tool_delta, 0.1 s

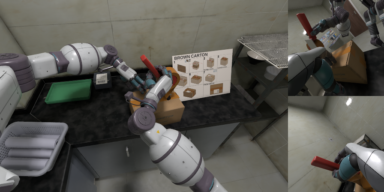R 46 373 519, -19 8 98, 92 -32 21, 17, tips 19 40 153, 31 74 154, 5 82 155. L -46 568 614, 40 91 -8, -68 36 64, 90, tips 21 -2 153, 30 -113 155, 5 -113 154. Base. Head 20 46. Camera 701, 0 72 70, 100 0 0

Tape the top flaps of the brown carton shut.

R498489501500499502485t518535485i499482493m500483493 L502505507497500501485t500500499i502511501m500500500 B500500500
